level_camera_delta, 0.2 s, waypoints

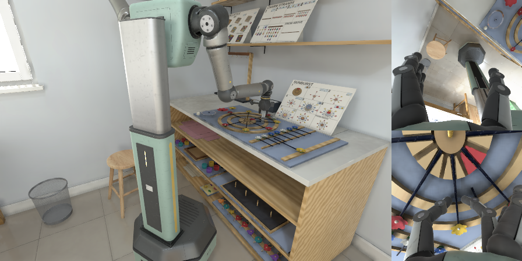R 447 471 1311, 2 99 10, 28 -10 95, 17, tips 0 -18 145, 23 101 130, 0 16 147, -23 98 133. L -224 -7 1562, 0 100 0, 85 0 -53, 126, tips 0 76 145, 23 -74 147, 0 -74 147, -23 -74 147. Base. Camera 1308, -1 38 92, 100 2 0

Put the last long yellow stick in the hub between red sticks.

R500486497500501500499t500500500i500501500m500500500r500504496 L500500500500500500500 B500500500
